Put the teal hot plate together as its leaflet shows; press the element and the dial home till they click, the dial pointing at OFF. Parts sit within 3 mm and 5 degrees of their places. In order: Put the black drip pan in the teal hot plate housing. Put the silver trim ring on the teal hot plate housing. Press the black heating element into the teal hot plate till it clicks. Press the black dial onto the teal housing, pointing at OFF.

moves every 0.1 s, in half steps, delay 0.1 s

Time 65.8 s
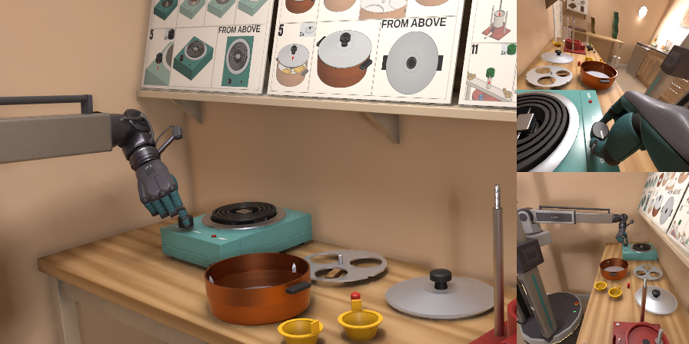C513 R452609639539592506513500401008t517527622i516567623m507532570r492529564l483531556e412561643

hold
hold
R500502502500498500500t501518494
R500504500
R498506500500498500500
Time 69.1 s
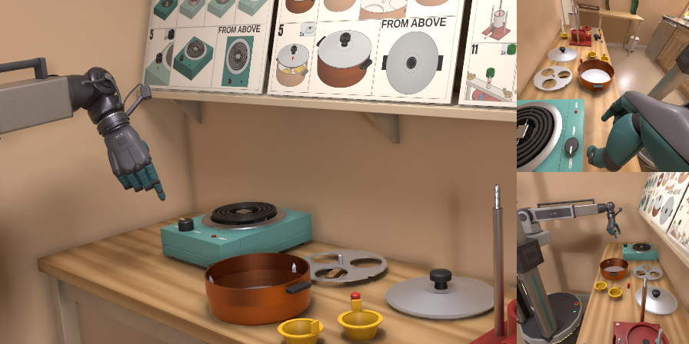C513 R442588628533588533525526407027t515515622i515579623m507536585r492531578l482532569e401539616

hold
Rl500500501
hold
hold
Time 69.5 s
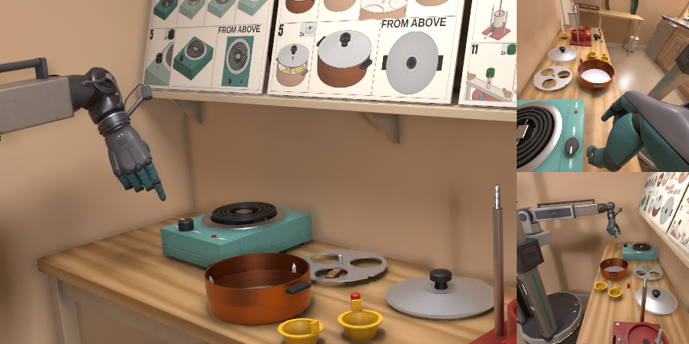C513 R442589628533588533525526407028t515515622i515579623m506536586r492532578l482533570e401539616

hold
hold
hold
hold
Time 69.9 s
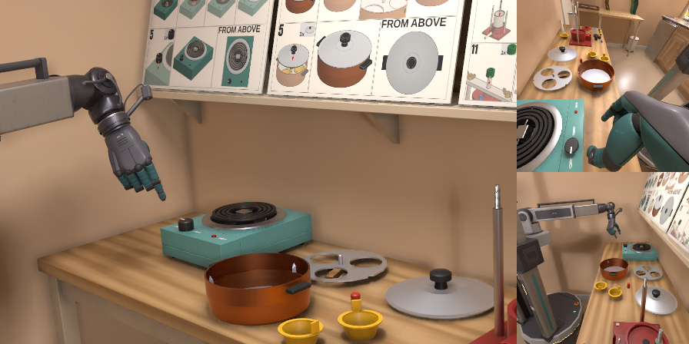C513 R442589628533588533525526407028t515515622i515579623m506536586r492532578l482532570e401539616

done
